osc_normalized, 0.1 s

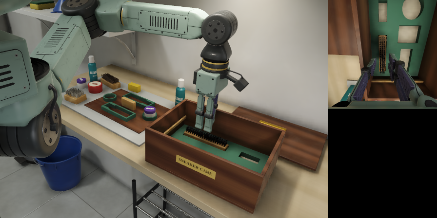R 622 -168 91, 0 0 -100, -100 -7 0, 32. Base. Camera 72 -437 462, 69 53 -49, 62 -79 3

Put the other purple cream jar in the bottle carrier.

[-0.008, 0.074, 0.112, 0.010, -0.006, -0.014, 0.46, 0.000, 0.000, 0.000]
